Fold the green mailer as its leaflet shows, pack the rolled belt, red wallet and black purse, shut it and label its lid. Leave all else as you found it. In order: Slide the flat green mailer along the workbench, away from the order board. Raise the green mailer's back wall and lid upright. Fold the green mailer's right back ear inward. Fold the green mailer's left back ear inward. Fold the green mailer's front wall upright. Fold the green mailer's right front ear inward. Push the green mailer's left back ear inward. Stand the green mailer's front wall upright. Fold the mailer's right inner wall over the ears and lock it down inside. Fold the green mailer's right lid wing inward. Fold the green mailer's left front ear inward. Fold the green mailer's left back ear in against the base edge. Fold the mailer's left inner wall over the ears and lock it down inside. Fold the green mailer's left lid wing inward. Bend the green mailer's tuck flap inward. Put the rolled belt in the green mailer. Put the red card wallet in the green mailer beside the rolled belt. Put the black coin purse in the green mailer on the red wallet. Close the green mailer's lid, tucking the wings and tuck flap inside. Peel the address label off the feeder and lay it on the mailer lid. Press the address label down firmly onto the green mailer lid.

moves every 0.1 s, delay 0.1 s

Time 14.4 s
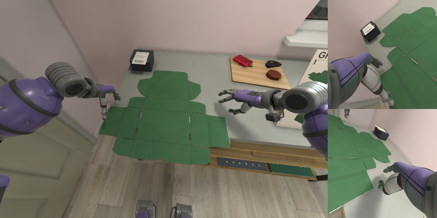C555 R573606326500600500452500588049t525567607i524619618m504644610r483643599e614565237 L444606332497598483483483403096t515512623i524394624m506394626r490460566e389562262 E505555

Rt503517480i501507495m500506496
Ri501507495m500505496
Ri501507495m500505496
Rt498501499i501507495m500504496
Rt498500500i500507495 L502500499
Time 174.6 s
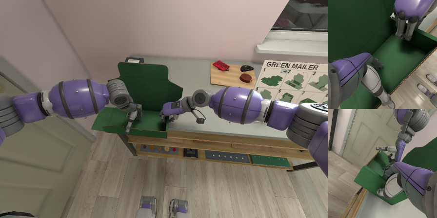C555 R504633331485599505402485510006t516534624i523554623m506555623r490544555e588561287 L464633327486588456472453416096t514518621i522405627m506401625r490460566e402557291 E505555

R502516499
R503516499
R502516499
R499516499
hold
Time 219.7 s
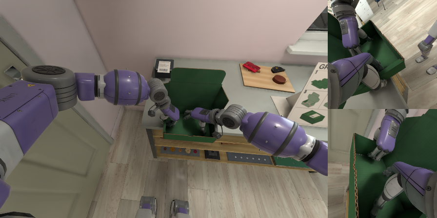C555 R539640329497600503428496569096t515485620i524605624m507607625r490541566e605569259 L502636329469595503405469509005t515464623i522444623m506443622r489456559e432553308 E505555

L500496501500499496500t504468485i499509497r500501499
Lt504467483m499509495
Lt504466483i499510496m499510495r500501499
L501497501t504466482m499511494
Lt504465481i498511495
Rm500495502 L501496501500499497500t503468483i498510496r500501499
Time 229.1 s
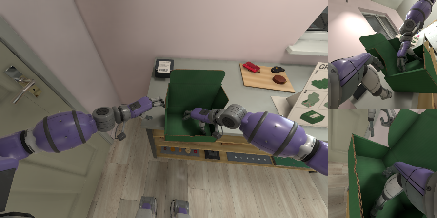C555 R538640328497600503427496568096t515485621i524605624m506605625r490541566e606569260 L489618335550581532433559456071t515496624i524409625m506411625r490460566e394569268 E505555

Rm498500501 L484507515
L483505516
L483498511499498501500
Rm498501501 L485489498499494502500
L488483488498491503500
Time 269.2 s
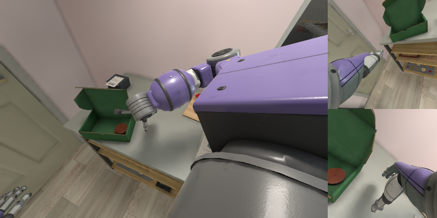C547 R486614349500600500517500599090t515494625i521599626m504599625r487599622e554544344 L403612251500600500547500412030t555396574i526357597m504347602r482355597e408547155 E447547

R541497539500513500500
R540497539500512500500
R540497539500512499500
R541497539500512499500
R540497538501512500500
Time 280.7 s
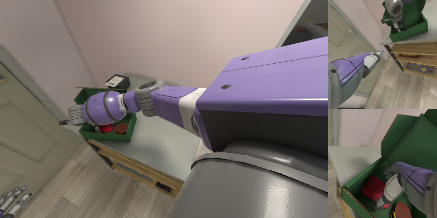C547 R416631353500600500488500599092t515495625i521605624m504599626r487599622e492562329 L404612250500600500547500412030t555396574i526357597m504347602r482355597e408547155 E447547

R504457488i500499500e511484515
R512460484500498500500
R528475480500496499500i500498501
R542490478500494499500i500499500
R549499477499492500500e544500517
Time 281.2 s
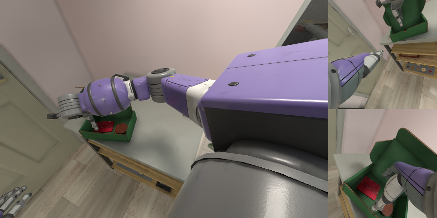C547 R427615344500600501482499598089t515495625i521601626m504599626r487599622e504558338 L404612251500600500547500412030t555396574i526357597m504347602r482355597e408547155 E447547

R550500476499492500500i500498500e544497515
R550500475499492499500
R551501476499493499500
R553500485500497499500
R553499496500503499500
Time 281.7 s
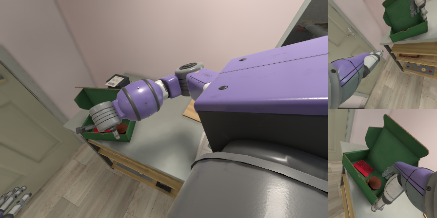C547 R453614333500600501471499596088t515495625i521599626m504599626r487599622e527556344 L403612251500600500547500412030t555396574i526357597m504347602r482355597e408547155 E447547

R551498511499510499500e543486504
R548497523499515500500e541482503
R546497530499516500500e541480501
R545498531500514499500e540480498
R543497534500510499500
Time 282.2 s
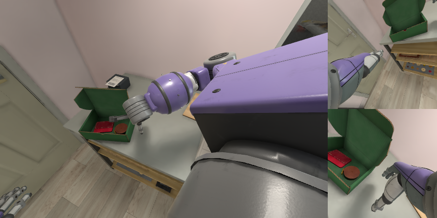C547 R479613344500600500493500600088t515495625i521599626m504599626r487599622e550547344 L403612251500600500547500412030t555396574i526357597m504347602r482355597e408547155 E447547

R542499536500507499500
R540499537500504500500
R539499538
R539499539
R539499539500501500500
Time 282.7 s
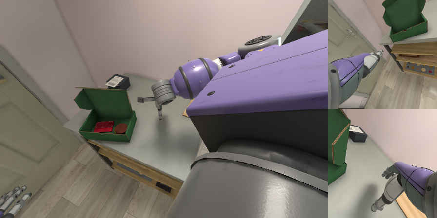C547 R500613364500600500500500600088t515495625i521599626m504599626r487599622e570534339 L403612251500600500547500412030t555396574i526357597m504347602r482355597e408547156 E447547

R539498539
R539498538
R540499538501501500500
R539500535
R543500531e513489489
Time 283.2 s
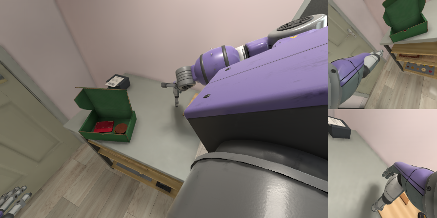C547 R521612385500600500502500600088t515495625i521599626m504599626r487599622e579524333 L403612251500600500547500412030t555396574i526357597m504347602r482355597e408547156 E447547

R546500525e513489488
R549501517e513487487
R551503508e513485486
R550503502
R550504500
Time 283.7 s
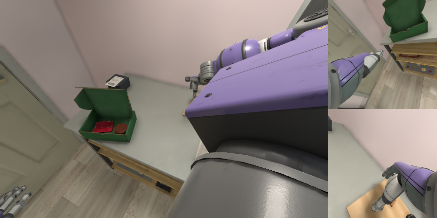C547 R547613393500600500502500600088t515495625i521599626m504599626r487599622e586517325 L403612251500600500547500412030t555396574i526357597m504347602r482355597e408547156 E447547

R550504500
R549504500
R550504500
R550503500
R550504500
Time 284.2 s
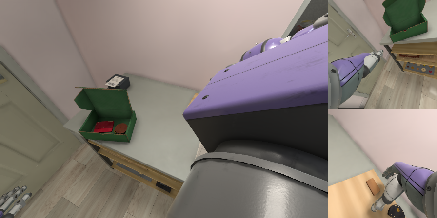C547 R574615393500600500502500600088t515495625i521599626m504599626r487599622e590512320 L403612251500600500547500412030t555396574i526357597m504347602r482355597e408547156 E447547

R550504500
R550503500500499499500
R547503499
R540503499
R530502500500500500500
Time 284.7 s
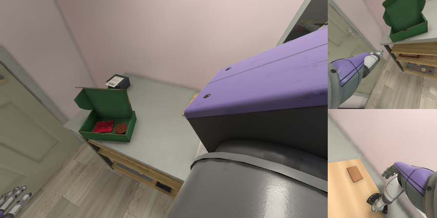C547 R599617392500600500501500600088t515495625i521599626m504599626r487599622e592514319 L403612251500600500547500412030t555396574i526357597m504347602r482355597e408547156 E447547

R517501501
hold
hold
hold
hold
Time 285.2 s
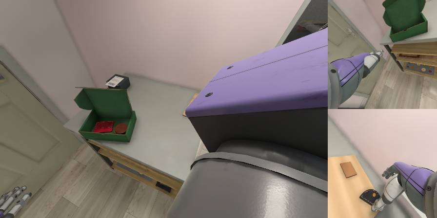C547 R603617392500600500501500600088t515495625i521599626m504599626r487599622e591515320 L403612251500600500547500412030t555396574i526357597m504347602r482355597e408547156 E447547

hold
R500501500
R499503499499500500500
R499506499499501501500e494501507
R500509499499501501500e491503511
R500511499499501501500e491505512
R501512499499502501500e491506511
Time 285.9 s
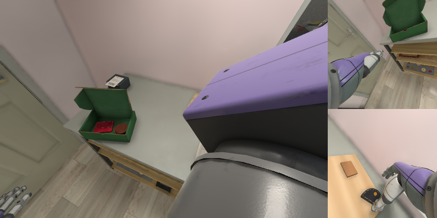C547 R603620392499600499502501600088t515495625i521599626m504599626r487599622e589516323 L404612250500600500547500412030t555396574i526357597m504347602r482355597e408547155 E447547

R504512499500502500500e491507511
R505512500501502499500e491508510
R506509500501502499500e494507507
R505508500501502499500e495506505
R504504500
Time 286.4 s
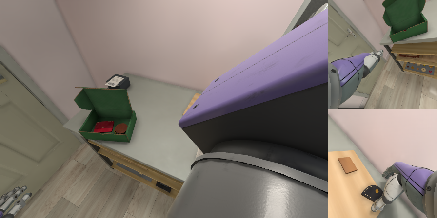C547 R605626392499600499505501600088t515495625i521599626m504599626r487599622e585520328 L403612251500600500547500412030t555396574i526357597m504347602r482355597e408547155 E447547

hold
hold
R500508500t500502500i500499500m500498500r500497500
R501517500t500504500i500497500m500495500r500495500
R500522501500501500500t500504500r500495500
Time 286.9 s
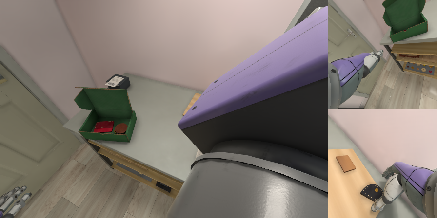C547 R606629392500600500506500600087t515496625i521598626m504598625r487598622e583524330 L403612251500600500547500412030t555396574i526357597m504347602r482355597e408547156 E447547

R500521501t500504500i500497500m500495500r500496500
R500519500t500503500i500497500
R501515500
R501509500t500499500i500502500
Rt500508500i500497500m500497499
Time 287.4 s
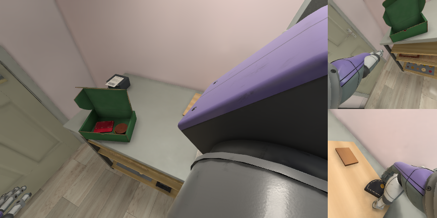C547 R606638392500600500507500600076t515502625i521593626m504592625r487593622e579532332 L403612251500600500547500412030t555396574i526357597m504347602r482355597e408547155 E447547

Rt500501500i500500499m500500499
Rt500505500i500498500m500498500
Rt500500499m500497501r500497500
Rt500506500i500494500m500491501r500491500
Rt500510500i500490500m500488500r500488500
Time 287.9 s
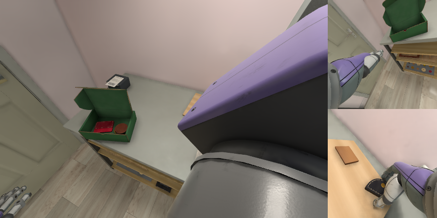C547 R606639392500600500507500600068t515506624i521591626m504587626r487589622e579532332 L403612251500600500547500412030t555396574i526357597m504347602r482355597e408547155 E447547

Rt500511500i500490500m500489500r500488500
Rt500503500i500489500m500495500r500495500
Rt500502500i500496500m500501500r500495500
Rt500502500i500495500
Rr500498500
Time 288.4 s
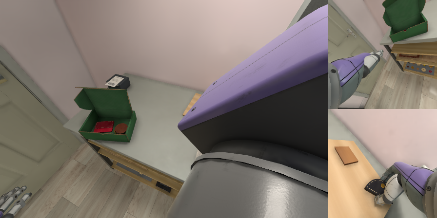C547 R606638392500600500507500600051t515515625i521580626m504581626r487577622e579532332 L403612251500600500547500412030t555396574i526357597m504347602r482355597e408547155 E447547

Rm500497499r500496500
Rt500506499i500495499m500494499r500496500
Rt500511498i500492499m500493499r500496500
Ri500492499m500494500r500497500
R500499500t501510499i500493499m500495500r500497500
R500490500t500506499r500497500
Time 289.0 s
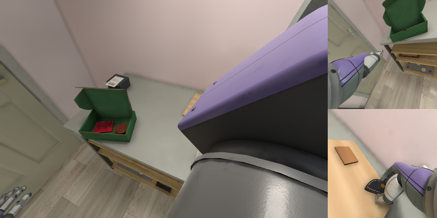C547 R606639392500600500507500600039t515521624i521574625m504575625r487572622e580532332 L403612251500600500547500412030t555396574i526357597m504347602r482355597e408547155 E447547

R500479500t500504500i500496500r500497500
R500469500t500501500m500497500r500497500
R498464500500499500500r500497500
R491463502500496500500t500501500r500497500
R482464505500493500500t500501500m500498500
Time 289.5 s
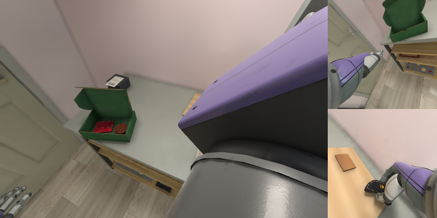C547 R606625392500600500506500600034t515522624i521571625m504572625r487567622e585517327 L403612251500600500547500412030t555396574i526357597m504347602r482355597e408547155 E447547

R469470508500490500500t500501500
R459478509500488500500t500501500r500499500
R452485507500490501500t500501500
R451491503500494501500
R453495500e515505486
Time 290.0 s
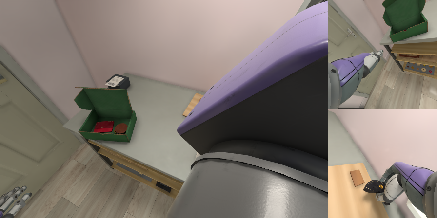C547 R586612396501600500489500599034t515521624i521571625m504571626r487565622e586508324 L403612250500600500547500412030t555396574i526357597m504347602r482355597e408547155 E447547

R456499498500501501500
R456500498t500501500
R452500497500502500500
R446500497500503500500
R445500498500503500500
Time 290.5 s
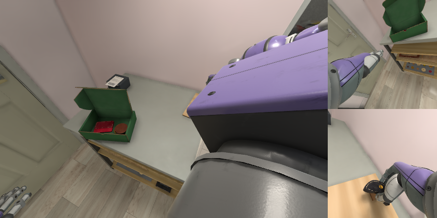C547 R561611394500600500490500600035t515521624i521570625m504571626r487565622e591516320 L403612250500600500547500412030t555396574i526357597m504347602r482355597e408547155 E447547

R446500497500502500500
R445500496500502500500
R446500492500502500500
R447501486499502500500
R451501478499502500500
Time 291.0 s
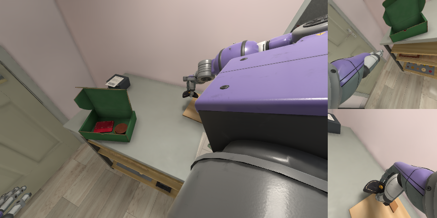C547 R532611392500600501495500600035t515521624i521570625m504571626r487565622e584524329 L403612250500600500547500412030t555396574i526357597m504347602r482355597e408547155 E447547

R455501470
R460501464500501500500
R461501461
R462501461500501500500
R462502461
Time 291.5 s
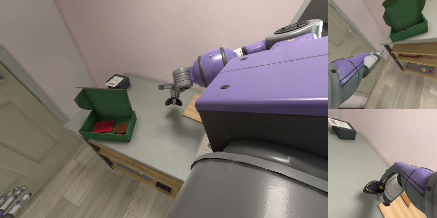C547 R509612374500600500497500600035t515521624i521570625m504571626r487565622e575530336 L403612251500600500547500412030t555396574i526357597m504347602r482355597e408547155 E447547

R462502461
R462501461500501500500
R462501461e463518516
R461502461499499500500e458519514
R461502464499497500500
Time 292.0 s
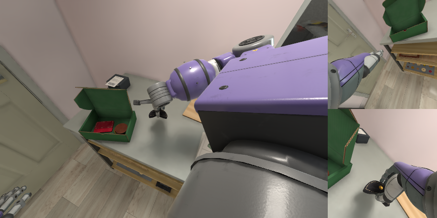C547 R489612353500600501499499600035t515521624i521570625m504571626r487565622e556540344 L403612251500600500547500412030t555396574i526357597m504347602r482355597e408547155 E447547

R459503464499493500500
R457503467500489500500
R455503468500485500500
R454504472500484500500e457512500
R451503479500487500500e455509498
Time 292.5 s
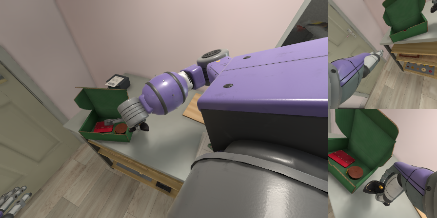C547 R466614335500600500480500598035t515521624i521570625m504571626r487565622e533550346 L403612251500600500547500412030t555396574i526357597m504347602r482355597e408547155 E447547

R450502492500493501500e458507496
R449501506499499501500e459505494
R450500518500504500500e460503493
R450500522500507500500e460502490
R451500523500508501500e460501487
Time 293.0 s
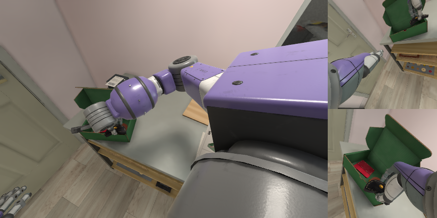C547 R440615336501600500475500597035t515521624i521570625m504571626r487565622e511552342 L404612250500600500547500412030t555396574i526357597m504347602r482355597e408547155 E447547

R451499523500508501500e459500485
R456505523500507501500e461502483
R465514523501506500500
R476520522501504501500
R491525517
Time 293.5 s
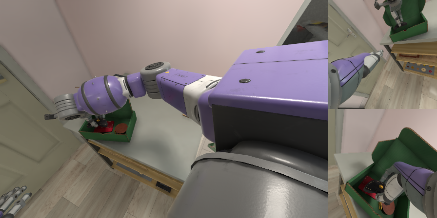C547 R417619348501600500488501599035t515521624i521570625m504571626r487565622e492554333 L403612251500600500547500412030t555396574i526357597m504347602r482355597e408547155 E447547

R500521511
R502511506
hold
hold
hold
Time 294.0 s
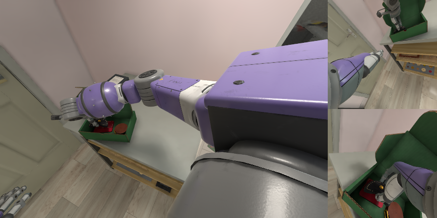C547 R415625352500600500489500599035t515521624i521570625m504571626r487565622e492557332 L403612251500600500547500412030t555396574i526357597m504347602r482355597e408547155 E447547

R501509502
R501518504
R501523504
R500522504
R501519503
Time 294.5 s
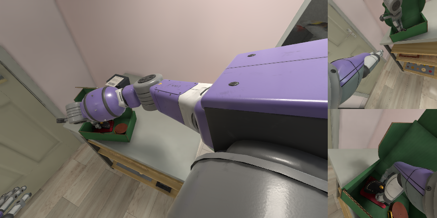C547 R416634354500600500489500599035t515521624i521570625m504571626r487565622e491561329 L403612251500600500547500412030t555396574i526357597m504347602r482355597e408547155 E447547

R500514501
R500508500
R500503500
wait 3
Rt500498500i500504500m500504500r500506501
Rt500491500i500512500m500512500r500514501
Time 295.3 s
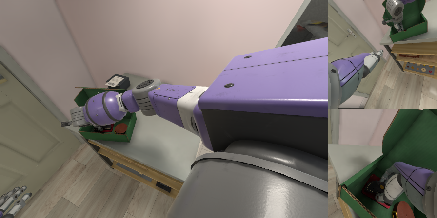C547 R416638354500600500488500599036t515519624i521571625m504571626r487565622e490563327 L403612251500600500547500412030t555396574i526357597m504347602r482355597e408547156 E447547

Rt500486500i500517500m500517500r500519501
R500500501t500487500i500515500m500514500
Rr500512499
hold
hold
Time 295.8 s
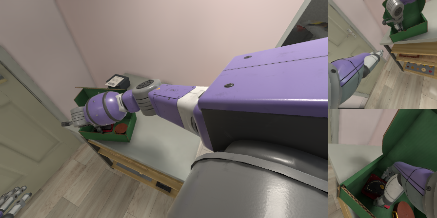C547 R416638354500600500489500599069t515505625i521589625m504589626r487587622e490563327 L403612251500600500547500412030t555396574i526357597m504347602r482355597e408547155 E447547

hold
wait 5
R500498500
R500488499e501491506
R500475498
R500466495
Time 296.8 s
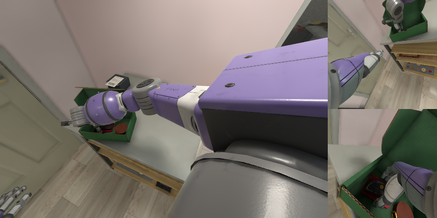C547 R416634354500600500489500599070t515504624i521590625m504589626r487590622e491560329 L403612251500600500547500412030t555396574i526357597m504347602r482355597e408547155 E447547

R501461491500499499500
R509462485500497499500
R520467479500494500500e523485520
R533480475500490500500e534489522
R543492473500487499500e542494520
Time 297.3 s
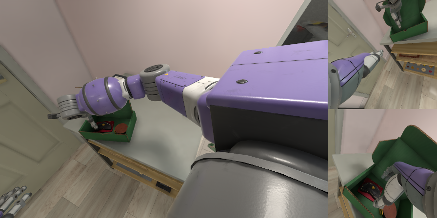C547 R422616346499600501482499598070t515504624i521590625m504589626r487590622e501552339 L404612251500600500547500412030t555396574i526357597m504347602r482355597e408547155 E447547

R547499472499486499500e544497516
R547499471499486499500e544497513
R548500471499484499500e544496511
R545500473499484500500e542495508
R538502477499482500500
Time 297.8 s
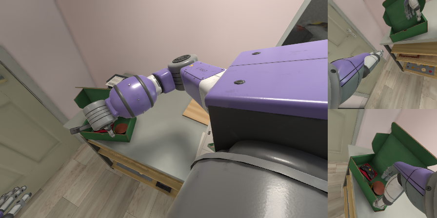C547 R446614332500600501457499590070t515504624i521590625m504589626r487590622e524550345 L403612251500600500547500412030t555396574i526357597m504347602r482355597e408547155 E447547

R528503482500481499500
R518504487500481499500
R512504491499481499500
R511505492499481499500
R510505493500481500500
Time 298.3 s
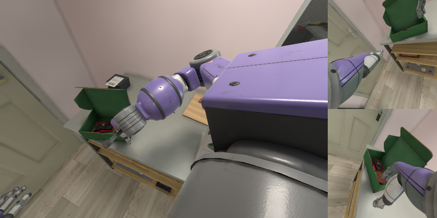C547 R458616324500600500428500570070t515504624i521590625m504589626r487590622e538547346 L403612251500600500547500412030t555396574i526357597m504347602r482355597e408547155 E447547

R511505492500481500500
R511504492500481500500
R510504493499481500500e518489499
R510504493499481500500
R510504493500481500500
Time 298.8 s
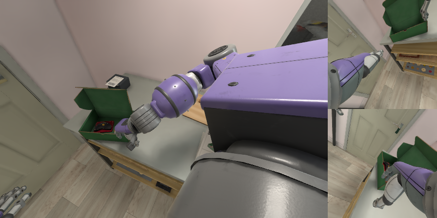C547 R463618320500600500409500540070t515504624i521590625m504589626r487590622e548543346 L403612251500600500547500412030t555396574i526357597m504347602r482355597e408547156 E447547

R511505492500481500500
R511504492500481500500
R510504492499481500500
R510504492499481500500
R510504493500482500500
